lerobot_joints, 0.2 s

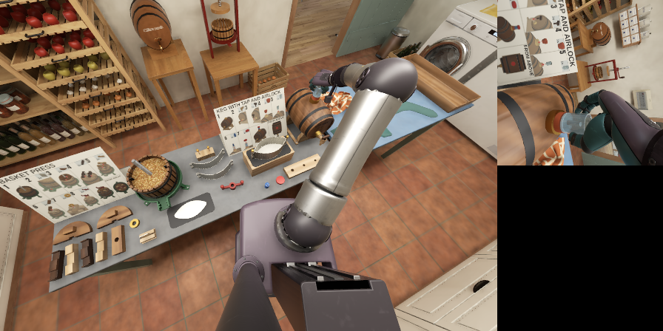R joints 30 52 7 68 -130 -33 55, 730 -226 320, 41 -34 -85, 63 78 0, 35, tips 15 20 124, 24 70 125, 6 70 125, -10 42 56, -22 41 51. Torso joints 806. Base. Camera 6 151 911, 45 -1 -89, -2 -100 0
{"j1.pos": 29.8, "j2.pos": 51.9, "j3.pos": 7.0, "j4.pos": 67.9, "j5.pos": -130.4, "j6.pos": -33.0, "j7.pos": 54.8, "grip.pos": 36, "thumb_x.pos": 15.3, "thumb_y.pos": 20.3, "thumb_z.pos": 124.3, "index_x.pos": 23.8, "index_y.pos": 70.2, "index_z.pos": 125.3, "middle_x.pos": 6.5, "middle_y.pos": 69.7, "middle_z.pos": 124.9, "ring_x.pos": -10.4, "ring_y.pos": 42.2, "ring_z.pos": 56.1, "little_x.pos": -21.8, "little_y.pos": 41.5, "little_z.pos": 51.0, "t1.pos": 806.4, "forward.pos": 0.0, "left.pos": 0.0, "turn_left.pos": 0.0}

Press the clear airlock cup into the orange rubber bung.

{"j1.pos": 30.2, "j2.pos": 52.9, "j3.pos": 7.7, "j4.pos": 68.2, "j5.pos": -129.6, "j6.pos": -32.0, "j7.pos": 53.2, "grip.pos": 20, "thumb_x.pos": 17.2, "thumb_y.pos": 49.6, "thumb_z.pos": 115.3, "index_x.pos": 21.9, "index_y.pos": 55.2, "index_z.pos": 121.4, "middle_x.pos": 6.0, "middle_y.pos": 55.7, "middle_z.pos": 119.9, "ring_x.pos": -10.6, "ring_y.pos": 42.4, "ring_z.pos": 55.9, "little_x.pos": -21.4, "little_y.pos": 41.4, "little_z.pos": 50.9, "t1.pos": 806.3, "forward.pos": 0.0, "left.pos": 0.1, "turn_left.pos": 0.0}
